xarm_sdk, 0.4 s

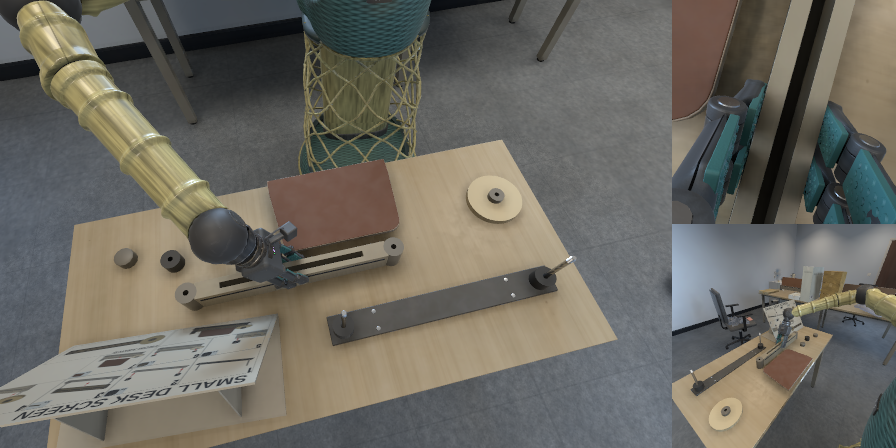R 781 -238 802, -6 38 -92, 99 16 0, 36. Base. Camera 1043 -153 1507, -46 2 -89, 7 100 -1
arm.set_servo_cartesian([780.8, -237.7, 801.5, 179.9, -22.7, 99.3])
arm.set_gripper_position(270)
base.move(0.0, 0.0, 0.0)

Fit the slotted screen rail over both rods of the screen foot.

arm.set_servo_cartesian([780.6, -238.2, 832.7, 179.8, -22.8, 99.3])
arm.set_gripper_position(181)
base.move(0.1, 0.0, 0.0)
